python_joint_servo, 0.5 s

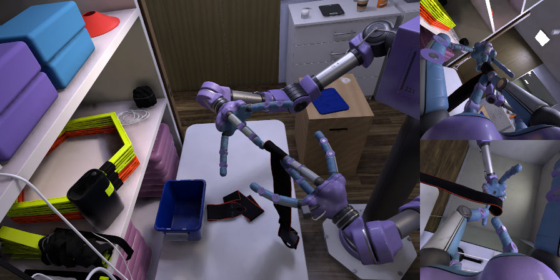R joints 54 18 64 144 -127 14, 704 -170 524, 0 99 -13, 52 11 85, 14, tips 0 -16 179, 146 0 158, 0 17 179, -145 0 158. L joints 46 -5 71 125 -101 161, 699 -55 536, 0 -99 17, 24 17 96, 0, tips 0 5 181, 115 0 177, 4 -13 182, -115 0 177. Camera 1078 303 1140, -30 -66 -69, -83 54 -15
right.servo_j([0.941, 0.313, 1.125, 2.518, -2.209, 0.250])
right.gripper.move(0.014)
right.move_thumb(0.000, -0.016, 0.179)
right.move_index(0.146, 0.000, 0.158)
right.move_middle(0.000, 0.017, 0.179)
right.move_ring(-0.145, 0.000, 0.158)
left.servo_j([0.796, -0.094, 1.241, 2.179, -1.759, 2.810])
left.gripper.move(0.000)
left.move_thumb(0.000, 0.005, 0.181)
left.move_index(0.115, 0.000, 0.177)
left.move_middle(0.004, -0.013, 0.182)
left.move_ring(-0.115, 0.000, 0.177)

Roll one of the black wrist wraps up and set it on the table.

right.servo_j([0.948, 0.314, 1.118, 2.515, -2.204, -0.704])
right.move_thumb(0.000, -0.016, 0.178)
right.move_index(0.146, 0.000, 0.157)
right.move_ring(-0.146, 0.000, 0.158)
left.move_thumb(0.000, -0.006, 0.176)
left.move_middle(0.000, 0.006, 0.171)
left.move_ring(-0.116, 0.000, 0.177)
